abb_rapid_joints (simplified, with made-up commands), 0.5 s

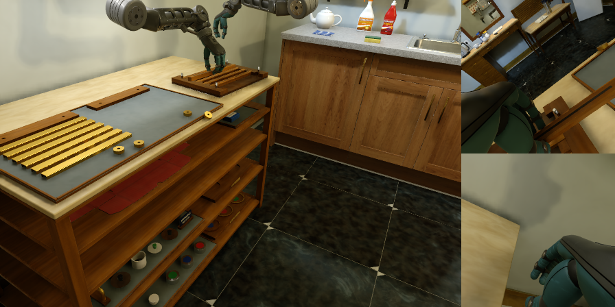R joints -31 16 3 126 11 -58 8, 364 -292 974, 0 0 -100, 100 0 0, 26, tips 15 27 124, 24 67 125, 6 67 125, -10 40 66. L joints 6 26 -78 111 -133 87 90, 57 13 907, 3 1 -100, 97 23 3, 15, tips 15 -28 125, 22 -58 122, 4 -58 122, -10 -40 66. Torso joints 580. Base. Camera -983 887 1295, 62 -60 -50, -67 -74 5
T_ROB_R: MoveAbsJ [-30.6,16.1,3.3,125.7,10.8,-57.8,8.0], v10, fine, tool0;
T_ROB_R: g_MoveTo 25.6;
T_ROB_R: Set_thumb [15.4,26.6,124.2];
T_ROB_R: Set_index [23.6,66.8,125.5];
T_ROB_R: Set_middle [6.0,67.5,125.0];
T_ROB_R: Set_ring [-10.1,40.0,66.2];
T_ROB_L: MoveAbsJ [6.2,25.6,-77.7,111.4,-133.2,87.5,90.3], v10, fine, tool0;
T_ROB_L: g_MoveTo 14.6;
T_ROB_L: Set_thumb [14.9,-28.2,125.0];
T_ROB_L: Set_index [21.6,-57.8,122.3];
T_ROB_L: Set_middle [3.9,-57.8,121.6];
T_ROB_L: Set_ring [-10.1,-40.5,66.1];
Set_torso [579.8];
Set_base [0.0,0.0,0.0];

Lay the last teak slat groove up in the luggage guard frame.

T_ROB_R: MoveAbsJ [-30.6,16.1,3.3,125.7,10.9,-57.8,8.0], v10, fine, tool0;
T_ROB_R: g_MoveTo 26.0;
T_ROB_R: Set_index [23.7,67.0,125.5];
T_ROB_R: Set_middle [6.0,66.8,125.5];
T_ROB_R: Set_ring [-10.1,39.9,65.6];
T_ROB_L: MoveAbsJ [7.2,4.6,-82.7,93.5,-137.8,87.5,94.2], v300, fine, tool0;
T_ROB_L: g_MoveTo 0.2;
T_ROB_L: Set_thumb [15.0,-33.3,124.0];
T_ROB_L: Set_index [21.6,-54.6,122.2];
T_ROB_L: Set_middle [4.0,-55.5,120.6];
T_ROB_L: Set_ring [-10.1,-40.4,66.2];
Set_base [0.1,-0.1,0.0];
